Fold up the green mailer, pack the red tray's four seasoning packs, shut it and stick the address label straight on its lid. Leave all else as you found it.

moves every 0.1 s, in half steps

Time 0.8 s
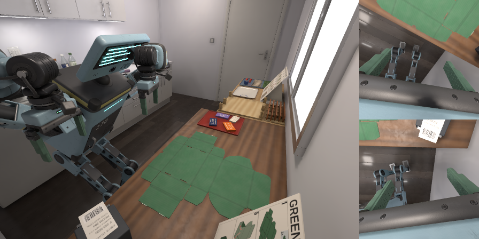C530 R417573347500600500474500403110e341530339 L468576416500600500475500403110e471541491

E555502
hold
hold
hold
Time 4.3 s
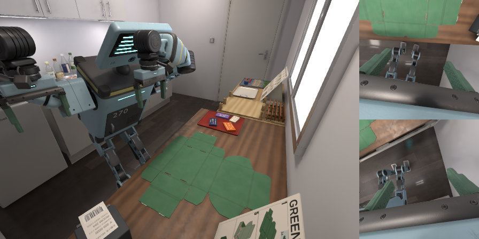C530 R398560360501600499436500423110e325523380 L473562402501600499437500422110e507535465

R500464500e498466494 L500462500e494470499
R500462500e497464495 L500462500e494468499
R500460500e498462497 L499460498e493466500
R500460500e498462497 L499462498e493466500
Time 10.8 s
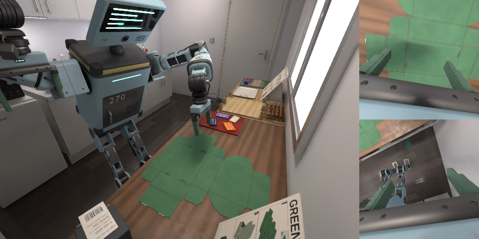C530 R398544360500600500436500423110e325507376 L528602414517598490446501416110e527527493

L503502515505488504500
L501502509504492502500
hold
L501500502
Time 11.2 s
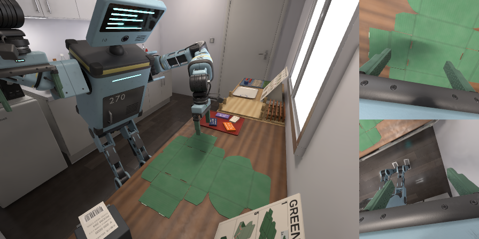C530 R398544360500600500436500423110e325507376 L528603416516599493451502413110e527528493

hold
hold
hold
hold
R499502496502502499500
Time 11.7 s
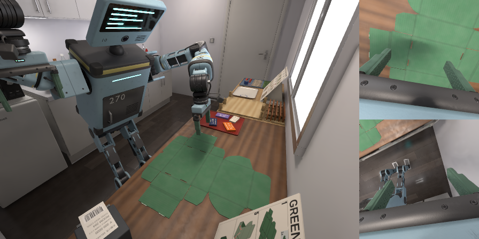C530 R398544360500600500436500423110e325507376 L529603416516599493451502413110e527528494

R498504489502502496500
R496506483501504494500
R494510477502506492500
R495514472503508491500
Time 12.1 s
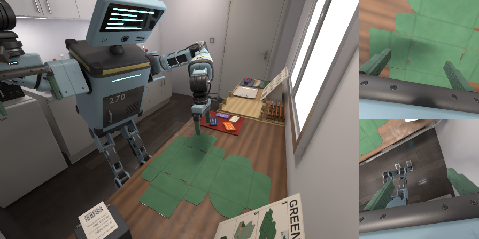C530 R397546356505600501434504425110e323511375 L529603416516599493451502413110e527528494

R495520465505508489500
R496524462505510487500e487552477
R498530458505512487500e487562475
R500538454508510487500e492564471
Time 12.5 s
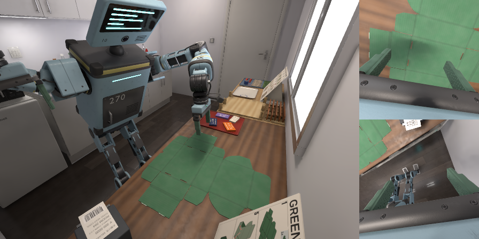C530 R397551348514599504429513431110e320522370 L529603416516599493451502413110e527528494

R504546453508510487500e497568471
R512552453508510487500e505572468
R520560455511510488500e511580466
R529564458511508488500e520582465
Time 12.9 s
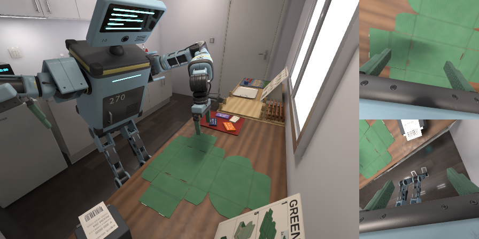C530 R399562337525596511426526438110e321538363 L529603416516599493451502413110e527528494

R540570463510506490500e528582464
R551572468509502492500e540580463
R563574476508500494500e553578464
R575574482507498495500e561568465
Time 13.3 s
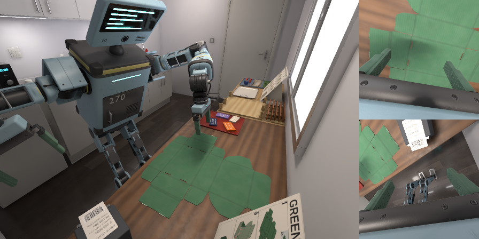C530 R410578330532593518427536442110e330557355 L529603416516599493451502413110e527527494

R585570490503496498500e572560467
R595566500503494501500e583558470
R601560509501492502500e588546473
R606556517498490504500e592536478
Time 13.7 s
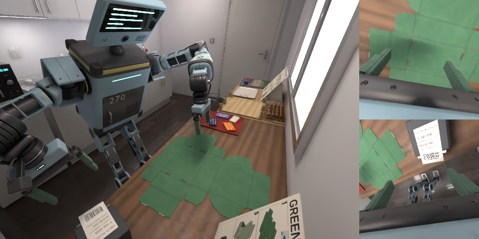C530 R430593329531593522430538440110e348569348 L529603416516599493451502413110e527528494

R608546523493488505500e597528482
R606536527491486504500e596518488
R603530534489486505500e596512492
R600520536486486505500e595502498
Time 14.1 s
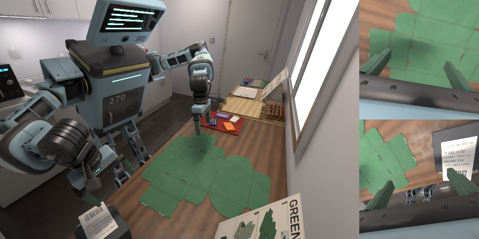C530 R454602335525595519435531431110e371574345 L529603416516599493451502413110e527528494

R593516536485486506500e590496501
R585510536482486505500e587490506
R578506536481486504500e579488509
R571498533481486504500e571484512
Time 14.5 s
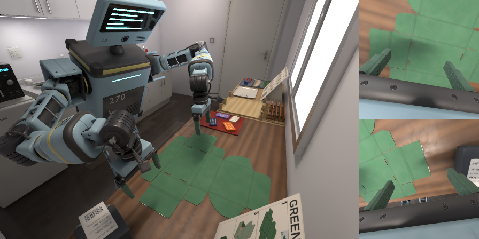C530 R473604343519598509442518421110e390572346 L529602416516599493451502413110e527527494

R562500530481488504500e564484512
R554494526482490502500e555482513
R545494523485492503500e545484513
R538494520488494501500e537484511
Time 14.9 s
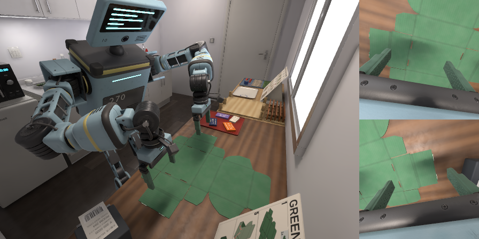C530 R486603348515599497448506415110e403568349 L529603416516599493451502413110e527528494

R530496516490494500500
R520494511493496500500
R512498507496498501500
R506500501497500499500
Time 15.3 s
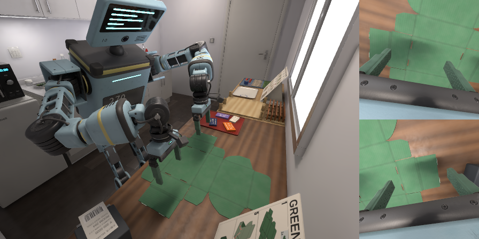C530 R491603351515599492451501413110e408566351 L529603416516599493451502413110e527528494

hold
hold
R540546492500500500460 L499550498
R578592483500498500460 L499600498
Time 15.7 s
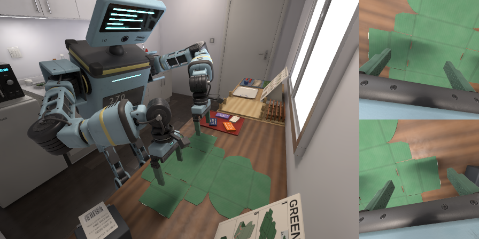C530 R494606350516598492451500413107e411567352 L528606416516598493451502413110e528530493

R579604485498498501460 L502610499
R559582486498500501460 L502584496e501540480
R529546492499500498460 L496546498
R508514497499500498460 L496514501
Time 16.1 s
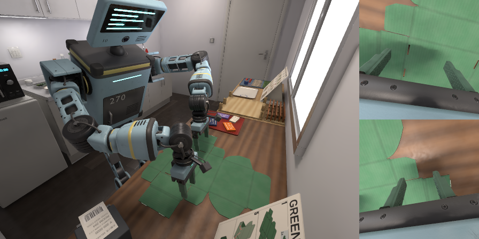C530 R507624347515599492451500413049e423573361 L528625415516599493451502413110e528539489

R502500499499500498460
R503502501500500500466
hold
hold
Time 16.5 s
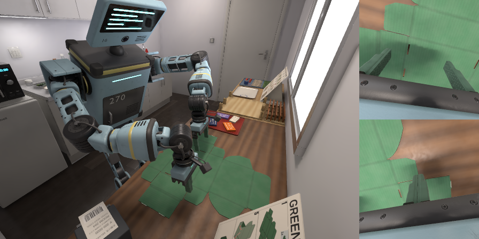C530 R508624347515599492451500413000e423573362 L528625416516599493451502413110e528539489

hold
R498534497 L501530497
R498568494500502500500e498522508 L502562496
R497582495500502500500 L502578496500498500500
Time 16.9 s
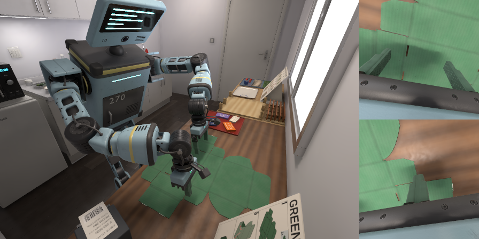C530 R507632347514599492451500413000e423576363 L528632415516599494451502413110e528544487

R498570494 L501570494
R498556497 L499554498
R500534500 L500532500
R499516503 L500524500
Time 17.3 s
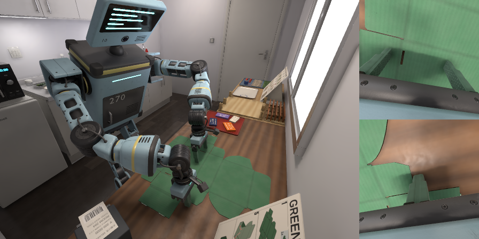C530 R507643346515599491450500413000e424581365 L529644415516599493452502412110e528551485

L500524500e496512491
R500508500 L501526502e496508491
hold
hold
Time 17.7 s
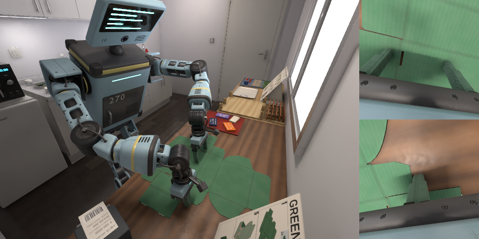C530 R507643346515598491450500413000e424581365 L528645414515598491452499412109e528551485

hold
R507504507 L501526502
R510502515 L501528502
R512502514
